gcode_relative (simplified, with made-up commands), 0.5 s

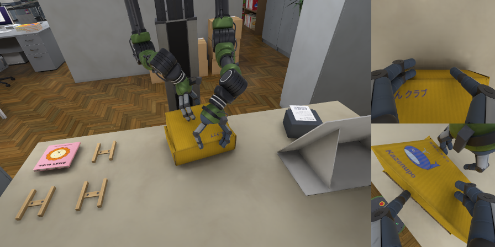R 557 4 135, 44 28 -85, 83 -50 26, 88, tips 0 -54 145, 12 51 147, -12 50 146. L 699 41 80, 33 -11 -94, 14 -98 16, 66, tips 0 42 141, 12 -41 143, -12 -41 142. Base. Camera 1224 -75 595, -79 4 -61, 12 99 -8

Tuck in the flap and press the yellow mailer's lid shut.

T1 G91 G1 X-10.6 Y-1.7 Z-18.2 A-0.5 B-0.8 C0.2 S86.1
T1 M100 (thumb) 0.0 0.9 0.8
T2 G91 G1 X-0.3 Y-0.1 Z0.2 A0.0 B0.0 C0.0 S66.0
T2 M100 (middle) 0.0 0.1 1.1
